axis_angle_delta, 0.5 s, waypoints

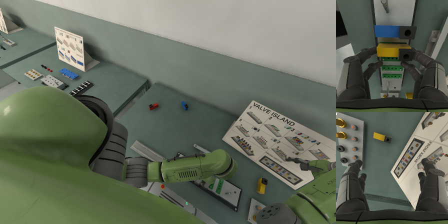R 444 -407 171, 0 1 -100, 95 31 0, 126, tips 18 -74 147, 18 74 147, -18 74 147, -18 -74 147. L 269 -68 73, 0 1 -100, 100 -1 0, 66, tips 18 45 147, 18 -37 147, -18 -30 146, -18 30 146. Base. Camera 94 36 769, 49 30 -82, 52 -86 0

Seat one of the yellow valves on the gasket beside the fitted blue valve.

right position: 0.0 0.0 0.0; rotation: -0.91 -0.41 -0.03 0.1; thumb: 0.0 0.0 0.0; index: 0.0 0.0 0.0; middle: 0.0 0.0 0.0; ring: 0.0 0.0 0.0
left position: 0.1 0.0 -1.0; rotation: -0.76 -0.14 0.63 0.1; gripper: 5.0; thumb: 0.0 -0.7 0.0; index: 0.0 1.2 -0.1; middle: 0.0 0.4 -0.1; ring: 0.0 -0.4 -0.1
base: 0.0 0.0 0.0
